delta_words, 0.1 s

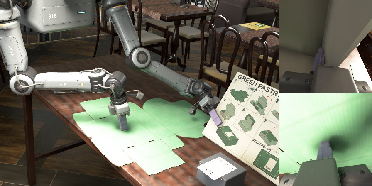R 0 748 1243, 21 98 4, -37 4 93, 0. L 397 690 1235, 28 31 -91, -78 -48 -40, 13. Base. Camera 1545, 4 43 90, 100 -9 0

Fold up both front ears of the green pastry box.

R left 14 down 23 near 18 tipnear 1 tipleft 2 L right 7 up 3 away 8 cw 4 tipright 2 close 13 B500500500
